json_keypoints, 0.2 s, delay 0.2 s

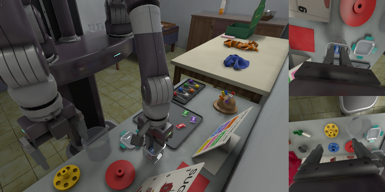R 309 -281 140, 0 0 -100, 0 100 0, 94. L 451 -92 45, 0 -1 -100, -100 10 0, 20. Base. Camera 608 -345 468, -49 64 -59, 80 60 0
{"right": {"points": [309.1, -281.3, 260.2, 308.9, -338.1, 140.2, 308.8, -224.1, 140.3]}, "left": {"points": [451.3, -91.1, 165.4, 431.3, -90.3, 45.4, 471.4, -94.2, 45.4]}, "base": [0.0, 0.0, 0.000]}

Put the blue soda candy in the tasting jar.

{"right": {"points": [308.6, -281.0, 260.4, 308.5, -338.0, 140.4, 308.5, -224.0, 140.4]}, "left": {"points": [449.7, -91.9, 157.5, 423.1, -89.8, 37.3, 478.1, -95.1, 37.7]}}
